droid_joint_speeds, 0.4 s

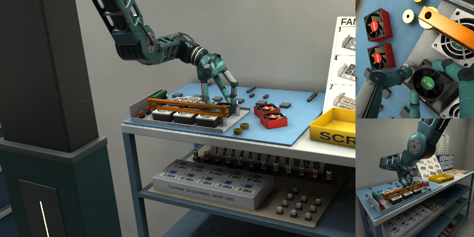R joints -10 25 57 -67 -96 -79, 504 -95 932, 0 -47 -88, -1 88 -47, 48, tips 0 -13 152, 37 21 154, -35 20 153. Torso joints 834. Base. Camera -786 -812 1444, 76 54 -35, 54 -83 -11

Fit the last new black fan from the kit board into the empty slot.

[0.00, 0.00, -0.01, 0.00, 0.00, 0.00, 0.61, 0.000, 0.000, 0.000, 0.036, 0.019, 0.002, -0.037, 0.023, 0.004, 0.000, 0.000, 0.000, 0.000]
